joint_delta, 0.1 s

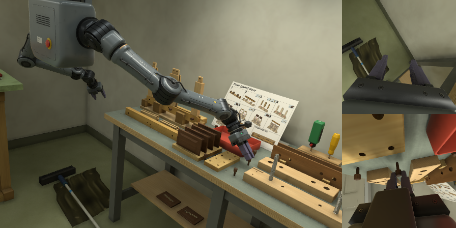R joints 35 49 -29 45 -24 -64 -66, 512 -755 857, 2 -70 -71, 100 0 2, 14. L joints -12 48 -18 109 -9 -56 -79, 454 395 808, 57 23 -79, 68 -67 30, 58. Torso joints 546. Base. Camera -628 -1287 1452, 69 64 -34, 70 -70 12

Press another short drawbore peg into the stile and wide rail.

R431521599624437451579486 L500500501500500500500500
